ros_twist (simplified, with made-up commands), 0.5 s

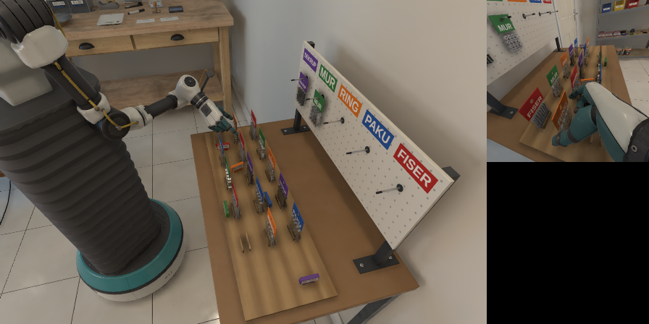R 436 -408 84, 54 -46 -71, -64 -77 0, 59, tips 15 -4 125, 15 98 126, 6 43 74, -10 40 66, -21 39 60. Base. Camera -199 -936 716, 56 42 -71, 60 -80 -1

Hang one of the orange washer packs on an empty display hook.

twist: {linear: {x: 0.005, y: -0.004, z: -0.020}, angular: {x: 0.00, y: 0.00, z: 0.00}}
gripper: {position: 0.060}
thumb: {thumb_x: 0.000, thumb_y: 0.000, thumb_z: 0.000}
index: {index_x: 0.000, index_y: 0.000, index_z: 0.000}
middle: {middle_x: 0.000, middle_y: 0.000, middle_z: 0.000}
ring: {ring_x: 0.000, ring_y: 0.000, ring_z: 0.000}
little: {little_x: 0.000, little_y: 0.000, little_z: 0.000}
cmd_vel: {linear: {x: 0.000, y: 0.000}, angular: {z: 0.000}}
